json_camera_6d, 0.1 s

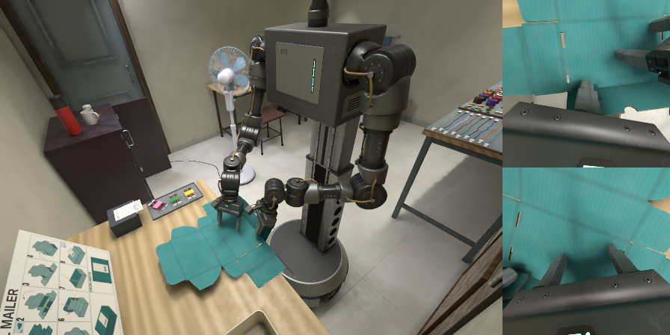R -96 251 963, -7 95 31, -91 -18 37, 76. L 27 257 905, -27 83 49, -27 -56 79, 0. Base. Camera 1584, -8 -80 -60
{"right": {"position": [-0.096, 0.251, 0.963], "rotation": [-0.404, 0.258, -0.877, -0.912, -0.183, 0.367], "gripper": 0.076}, "left": {"position": [0.027, 0.257, 0.905], "rotation": [-0.925, -0.079, -0.371, -0.268, -0.556, 0.787], "gripper": 0.000}, "base": [0.000, 0.000, 0.000]}

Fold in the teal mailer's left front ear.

{"right": {"position": [-0.095, 0.255, 0.968], "rotation": [-0.398, 0.269, -0.877, -0.915, -0.178, 0.361], "gripper": 0.076}, "left": {"position": [0.031, 0.273, 0.859], "rotation": [-0.926, -0.076, -0.370, -0.268, -0.558, 0.785], "gripper": 0.000}, "base": [0.000, 0.000, 0.000]}
